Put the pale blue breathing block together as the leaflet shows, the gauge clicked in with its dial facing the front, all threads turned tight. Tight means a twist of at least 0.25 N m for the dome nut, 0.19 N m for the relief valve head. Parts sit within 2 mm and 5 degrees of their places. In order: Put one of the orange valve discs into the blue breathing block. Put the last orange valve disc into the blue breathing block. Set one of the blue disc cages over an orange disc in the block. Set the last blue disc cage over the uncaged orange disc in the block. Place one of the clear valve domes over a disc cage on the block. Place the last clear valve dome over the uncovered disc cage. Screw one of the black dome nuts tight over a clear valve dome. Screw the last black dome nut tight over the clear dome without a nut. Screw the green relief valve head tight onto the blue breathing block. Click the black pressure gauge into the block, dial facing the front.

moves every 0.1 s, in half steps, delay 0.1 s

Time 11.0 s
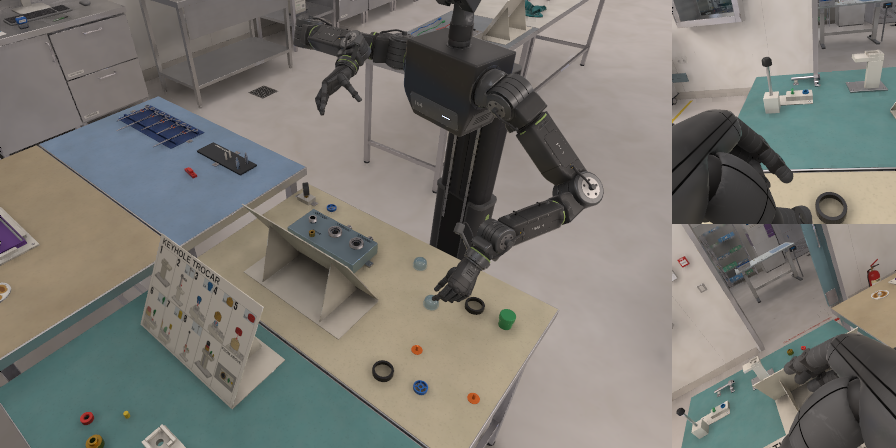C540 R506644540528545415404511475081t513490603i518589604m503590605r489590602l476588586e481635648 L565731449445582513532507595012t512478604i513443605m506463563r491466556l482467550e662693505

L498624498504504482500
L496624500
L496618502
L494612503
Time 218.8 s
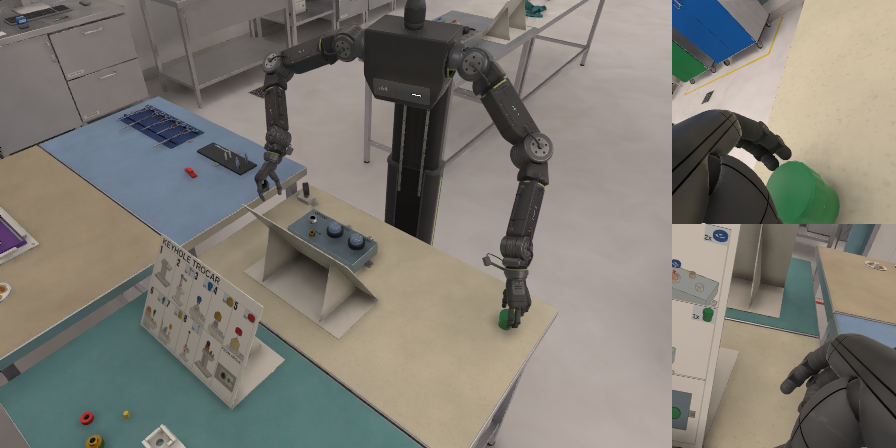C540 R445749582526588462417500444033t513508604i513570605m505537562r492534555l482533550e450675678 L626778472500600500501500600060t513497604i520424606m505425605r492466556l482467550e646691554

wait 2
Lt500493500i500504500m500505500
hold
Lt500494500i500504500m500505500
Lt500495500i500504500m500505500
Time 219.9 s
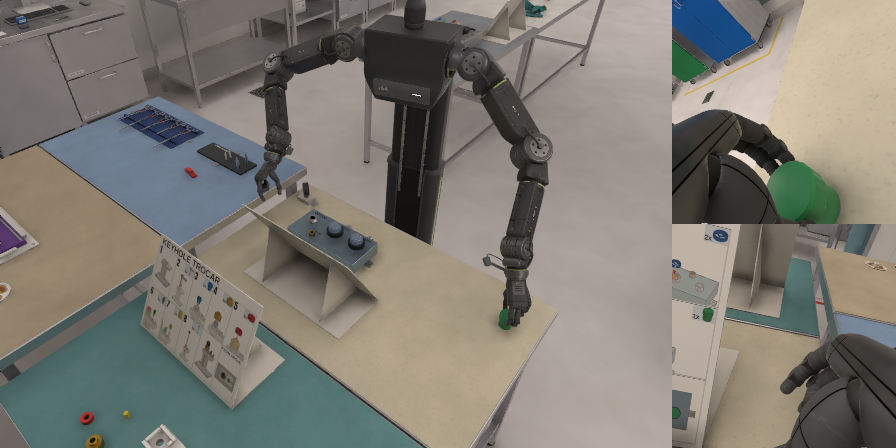C540 R445749582526588462417500444033t513508604i513570605m505537562r492534555l482533550e450675678 L626778472500600500500500600042t513488604i520433606m505433605r492466556l482467550e646691554

Lt501487498i499505499m500506498r500500498l501500498
Lt502478496i499509499m500510498
Lt502478495i499510498m500510497r500500497l501500498
Lt501478495i499512498m500511497l501500498
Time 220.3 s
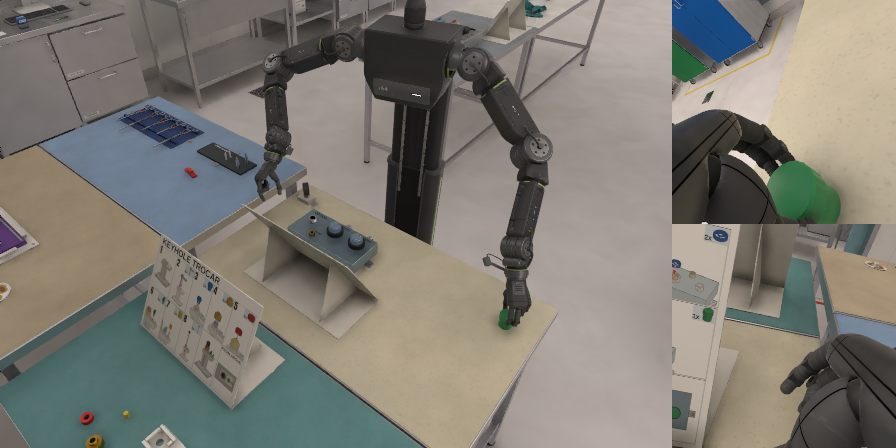C540 R445749582526588462417500444033t513508604i513570605m505537562r492534555l482533550e450675678 L626778472500600500500500600040t513486604i520434605m505434605r492466554l482467549e646691554

Lm500512497r500500498
Lr500500498l500500498
Lr500500498l500500498
hold
Lt502478495m500511498r500500498l500500498
R500490502 L500488504
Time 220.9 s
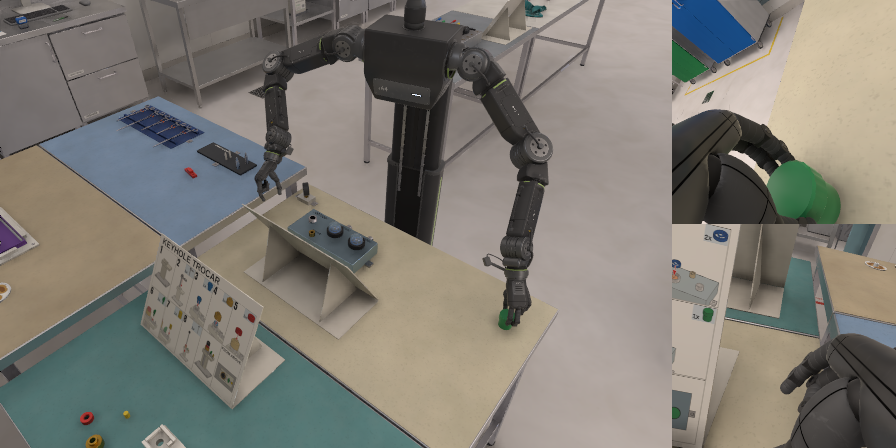C540 R445749582526588462417500444033t513508604i513570605m505537562r492534555l482533550e450675678 L626778472500600500500500600039t513486604i520434605m505435605r492466550l482467545e646691554

R500472502 L499468506
R502450502 L494446521m500511497r500499498l500499499
R502432502 L488428543500496500500
R502432504 L482414562500492500500
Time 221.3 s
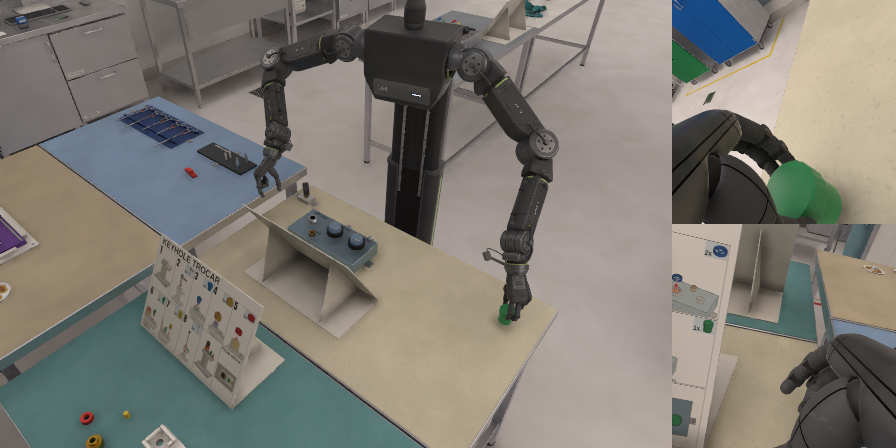C540 R445744581526589462417500444033t513508604i513570605m505537562r492534555l482533550e449671678 L625772474500600500500500600039t513486604i520434605m505435605r492466548l482467544e650689555

R502444504 L479408574500490500500
R500464504 L477408578500488500500e564430520
L475410581502488502500r499499499l500499500
L473412581502488502500
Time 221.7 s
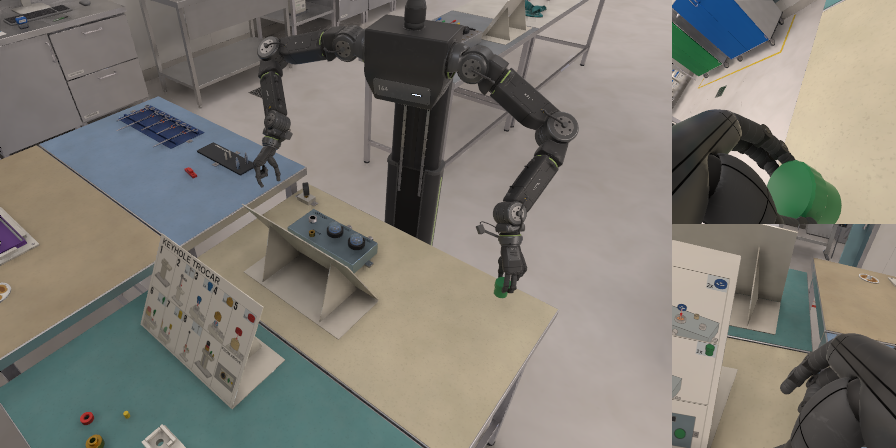C540 R445735582526589462417500444033t513508604i513570605m505537562r492534555l482533550e446663679 L621756487500600499494501600039t513486604i520434605m505435605r492466548l482466543e663679560

R500498500 L473412583502488502500
L477416578502490500500
L480426570502492500500
L485442554502492500500
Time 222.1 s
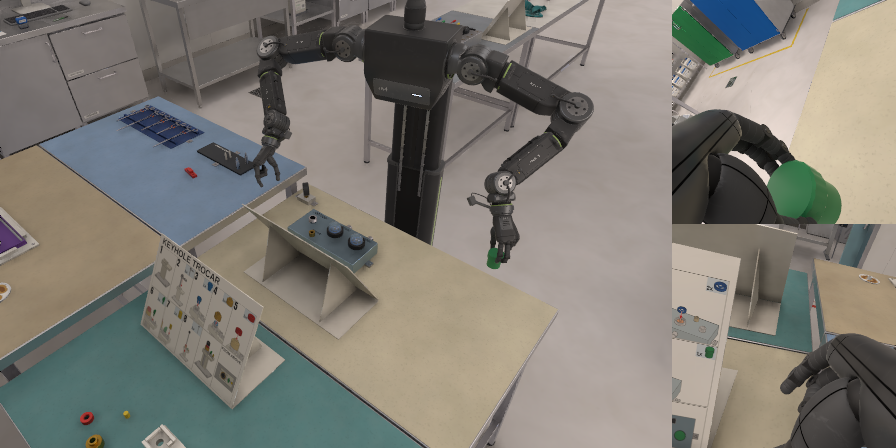C540 R445734582526588462417500444033t513508604i513570605m505537562r492534555l482533550e446662679 L617741501500600499487501599039t513486604i520434605m505435605r491465547l482465543e671665561

L489462537
L496478520
hold
L500496504
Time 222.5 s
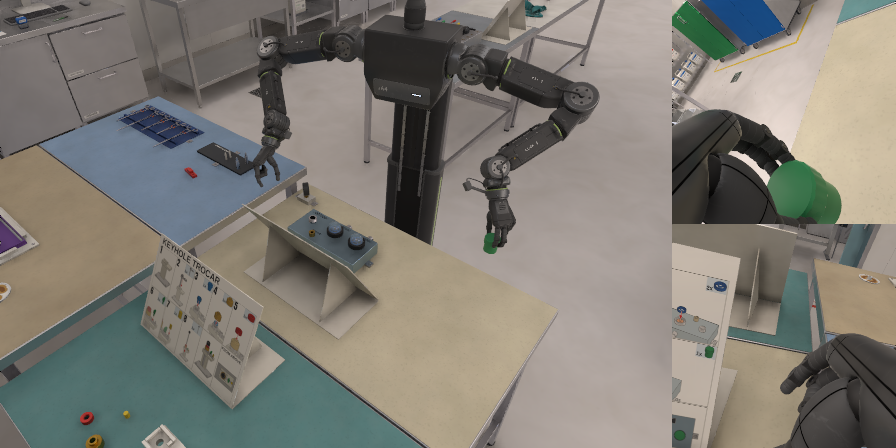C540 R445734582526588462417500444033t513508604i513570605m505537562r492534555l482533550e446663679 L615734507500600499484501599039t513486604i520434605m505435605r491465547l482465543e672657561

hold
hold
B500499497
B500497489
B501493476
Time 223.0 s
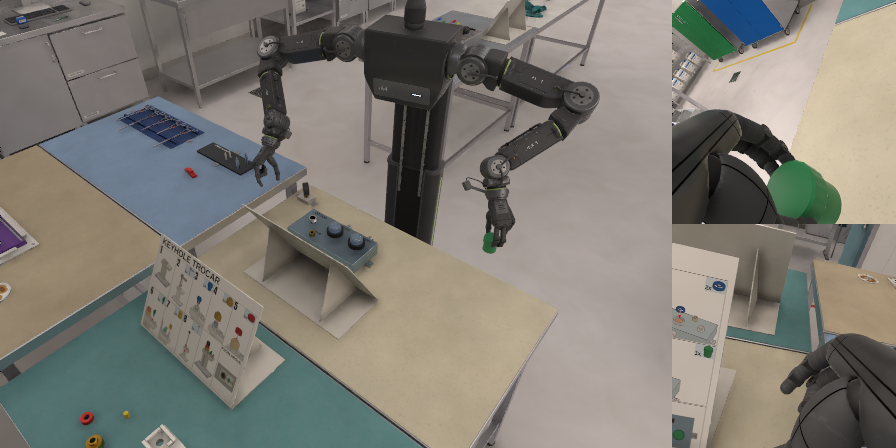C540 R445734583526589461417500444033t513508604i513570605m505537562r492534555l482533550e446662680 L614734507500600500484500599039t513486604i520434605m505435605r491465547l482465543e672657561

B501490464
B501486453
B501483443
B501481435
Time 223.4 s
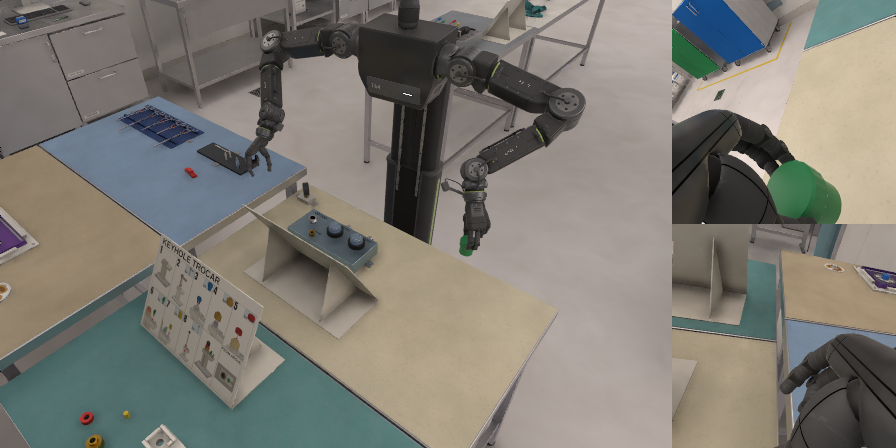C540 R434734600521589459411500455033t513508604i513570605m505537562r492534555l482533550e447663694 L593734504500600500497500600039t513486604i520434605m505435605r491465547l482465543e659657552

B500480430
B500479426
B500479424
B501479424
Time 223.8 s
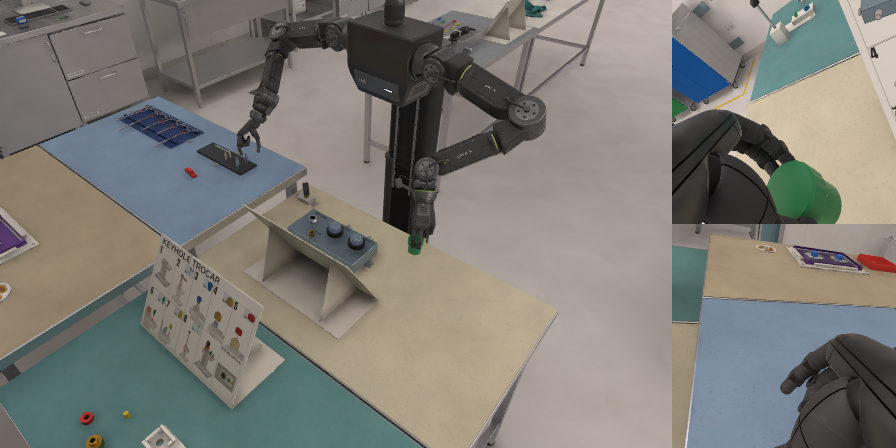C540 R420734635512588455403500475033t513508604i513570605m505537562r492534555l482533550e453662723 L555734507500600500518500598039t513486604i520434605m505435605r491465547l482465543e631657539

B501479427
B501480433
B501482440
B501485448
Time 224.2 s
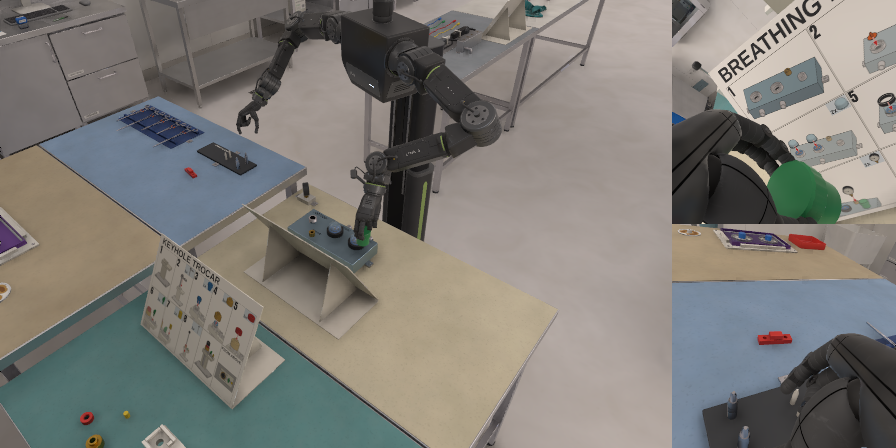C540 R414734671502588453400500496033t513508604i513570605m505537562r492534555l482533550e466662750 L518734517500600500539500592039t513486604i520434605m505435605r491465547l482465543e599657532

B500488458
B500491469
B500495481
R504498498
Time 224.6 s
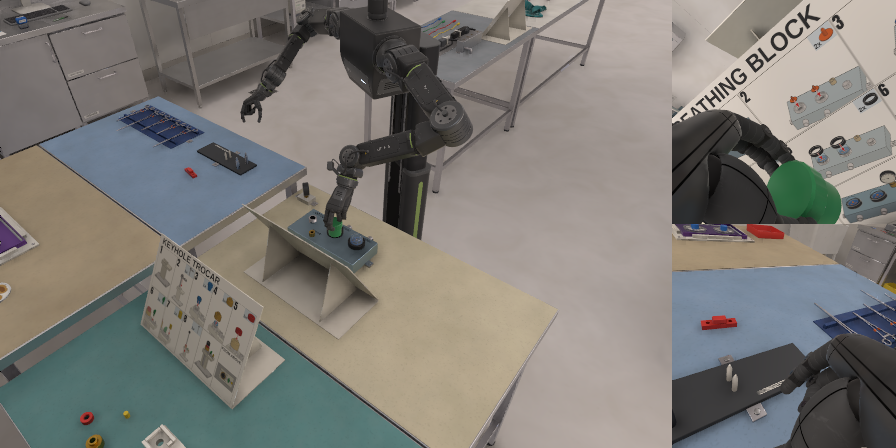C540 R415734692496588453400500508033t513508604i513570605m505537562r492534555l482533550e476662766 L500734527500600500549500587039t513486604i520434605m505435605r491465547l482465543e580657532

hold
hold
hold
hold
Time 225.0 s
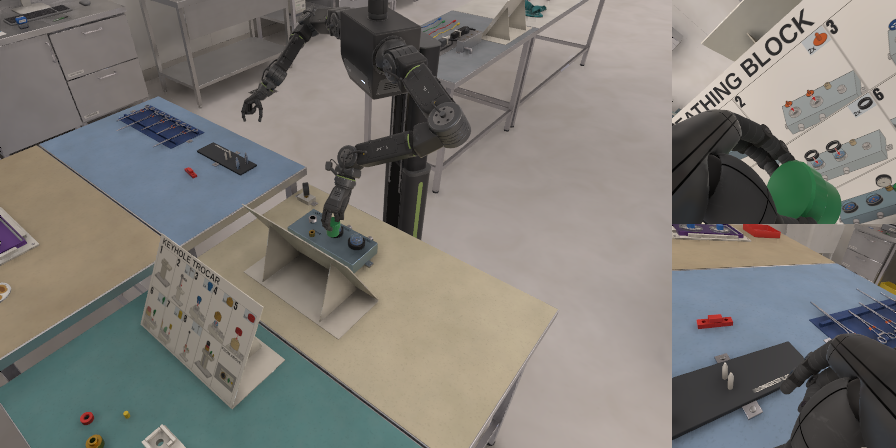C540 R415734692496589454400500508033t513508604i513570605m505537562r492534555l482533550e478662767 L499734526500600500550500587039t513486604i520434605m505435605r491465547l482465543e578657532

hold
L499500512500506500500
L494504521500512500500
L487508537500522500500
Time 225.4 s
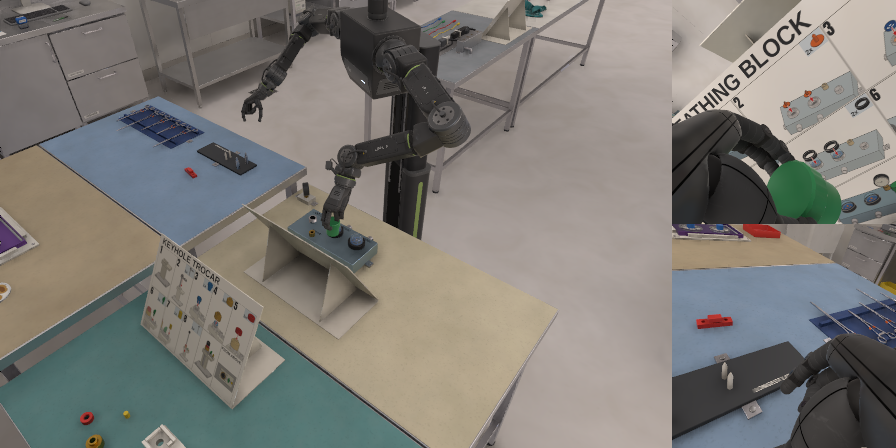C540 R415734692496588454400500508033t513508604i513570605m505537562r492534555l482533550e478662767 L499734528500600500551500586039t513486604i520434605m505435605r491465547l482465543e578657532

L482512550500532500500
L480516562500538500500
L478516566500540500500
L476516568500542502500
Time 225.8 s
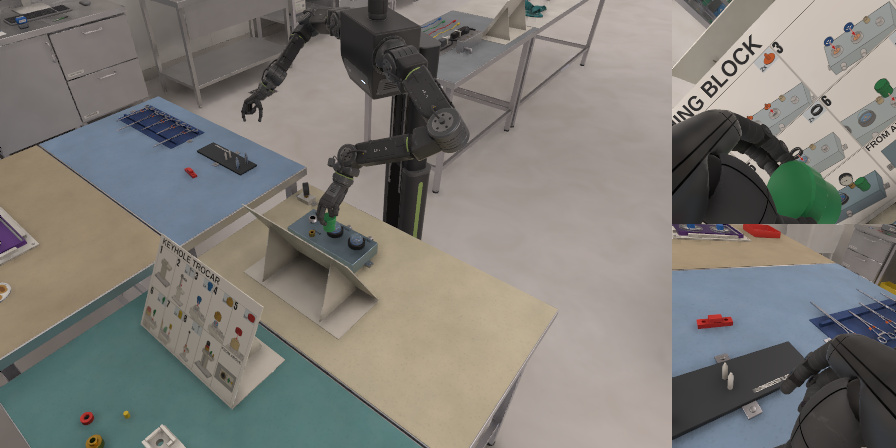C540 R415734692496588454400500508033t513508604i513570605m505537562r492534555l482533550e478662767 L496737536500600500567500574039t513486604i520434605m505435605r491465547l482465543e578661533

L474516569500542502500
L476516568500542502500
L476516568500542500500
L476518568502544500500
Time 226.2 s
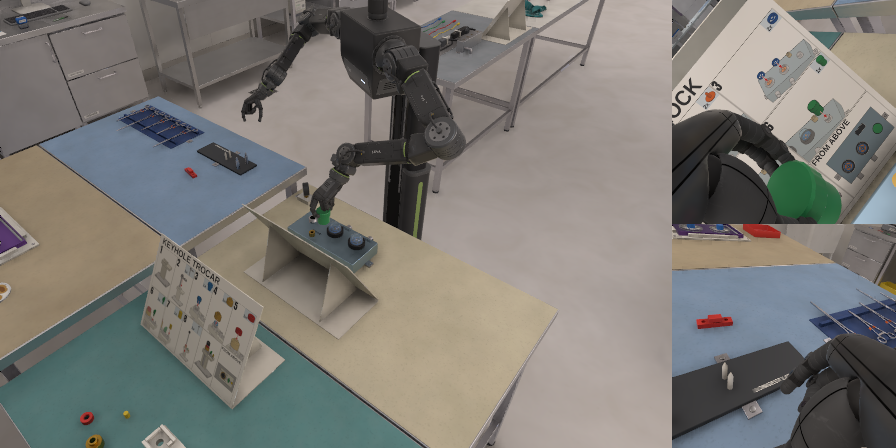C540 R415734692496588454400500508033t513508604i513570605m505537562r492534555l482533550e478662767 L491740549500600499584500554039t513486604i520434605m505435605r491465547l482465543e577669535

L476518568502544500500
L476516564500544502500
L479516560500542500500
L481516556500542500500
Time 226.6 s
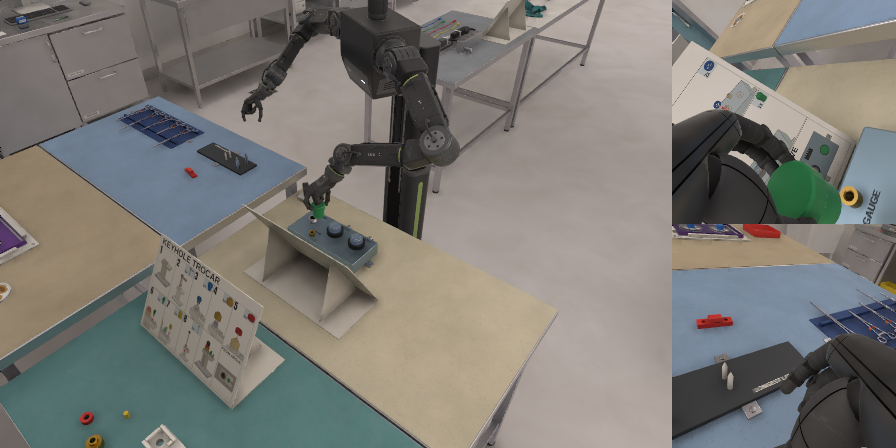C540 R415734692496588454400500508033t513508604i513570605m505537562r492534555l482533550e478662767 L486743561500600499596500529039t513486604i520434605m505435605r491465547l482465543e575676537

L483514552502542500500
L484514548502542502500
L484516544500540502500
L482522550500534500500
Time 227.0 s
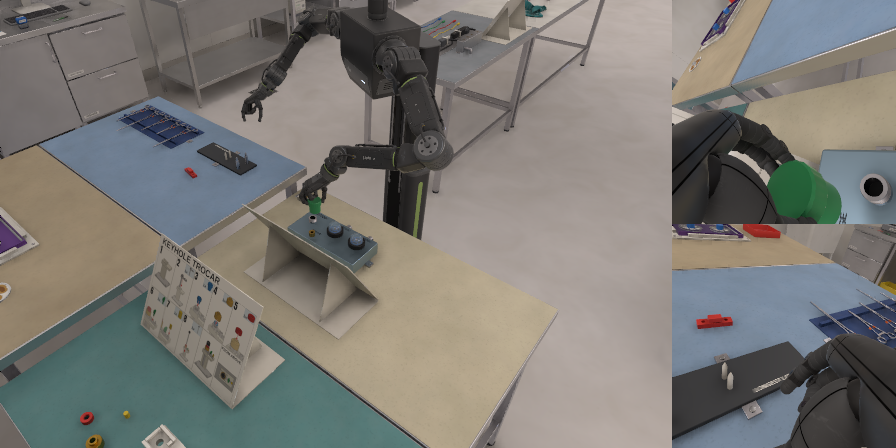C540 R415734692496588454400500508033t513508604i513570605m505537562r492534555l482533550e478662767 L483747570500600500600500503039t513486604i520434605m505435605r491465547l482465543e571680538

L483528554500524500500
L486532545
L491530531
L495522516
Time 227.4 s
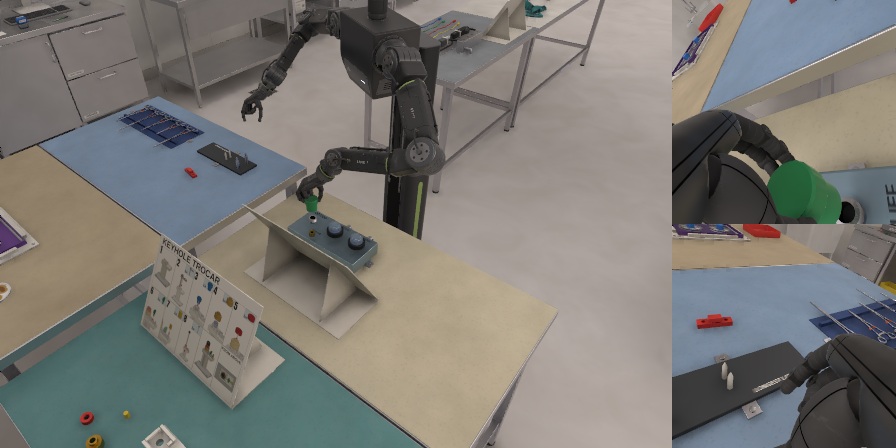C540 R415734692496588454400500508033t513508604i513570605m505537562r492534555l482533550e478662767 L480752579500600499599500489039t513486604i520434605m505435605r491465547l482465543e567686541

hold
hold
hold
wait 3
L504498498
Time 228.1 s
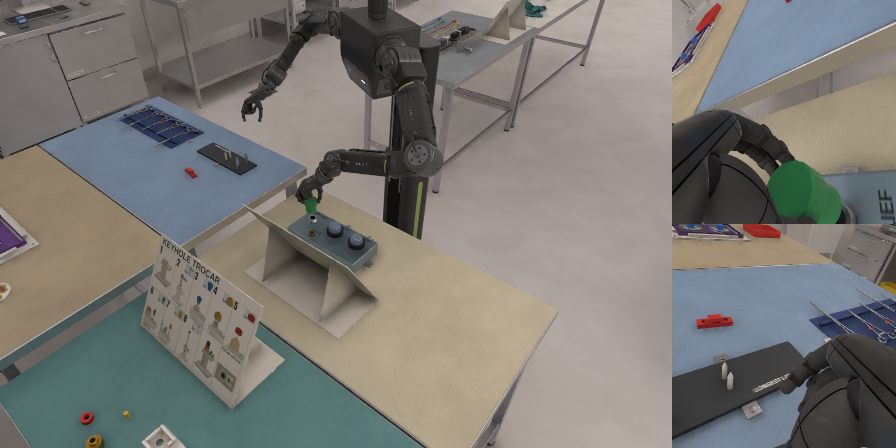C540 R415734692496588454400500508033t513508604i513570605m505537562r492534555l482533550e478662767 L479754580500600500599500489039t513486604i520434605m505435605r491465547l482465543e566689542

hold
hold
hold
L504512500
L506526497
